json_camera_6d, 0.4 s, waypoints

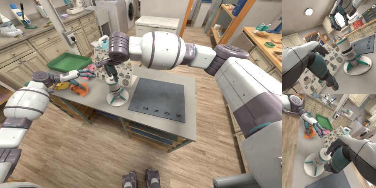R -172 -110 592, -1 60 80, -59 -64 48, 39, tips 21 28 153, 34 87 155, 9 87 154. L -413 -96 738, 52 26 81, -70 67 23, 119, tips 21 14 152, 30 -130 154, 6 -130 154. Base. Head -6 52. Camera 701, 0 -61 -79
{"right": {"position": [-0.172, -0.110, 0.592], "rotation": [-0.805, 0.468, -0.365, -0.594, -0.644, 0.482], "gripper": 0.039, "thumb": [0.021, 0.028, 0.153], "index": [0.034, 0.087, 0.155], "middle": [0.009, 0.087, 0.154]}, "left": {"position": [-0.413, -0.096, 0.738], "rotation": [0.483, 0.690, -0.539, -0.701, 0.674, 0.234], "gripper": 0.119, "thumb": [0.021, 0.014, 0.152], "index": [0.030, -0.130, 0.154], "middle": [0.006, -0.130, 0.154]}, "base": [0.000, 0.000, 0.000], "head": [-0.109, 0.913]}

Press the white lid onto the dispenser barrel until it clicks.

{"right": {"position": [-0.132, -0.068, 0.555], "rotation": [-0.805, 0.468, -0.366, -0.594, -0.640, 0.487], "gripper": 0.039, "thumb": [0.021, 0.028, 0.153], "index": [0.034, 0.088, 0.154], "middle": [0.009, 0.088, 0.154]}, "left": {"position": [-0.413, -0.095, 0.738], "rotation": [0.483, 0.690, -0.540, -0.702, 0.673, 0.233], "gripper": 0.119, "thumb": [0.021, 0.014, 0.152], "index": [0.030, -0.130, 0.154], "middle": [0.006, -0.130, 0.154]}, "base": [0.000, 0.000, 0.000], "head": [-0.109, 0.913]}
